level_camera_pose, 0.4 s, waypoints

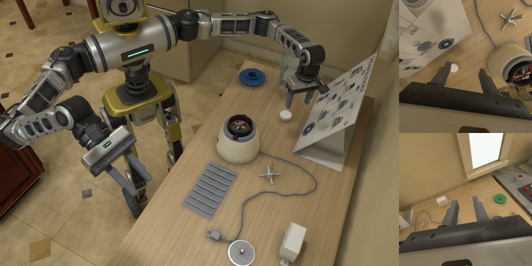R -139 604 358, 67 51 -55, -63 0 -77, 34. L 348 842 836, -1 100 -1, -97 -1 -26, 64. Base. Camera 1047, -1 77 64, 100 1 0
R465651340567551445437500423034 L587710459499600499403499474064 B500500500

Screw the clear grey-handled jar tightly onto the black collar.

R465651340567550445436500423034 L599708471500600500433499426075
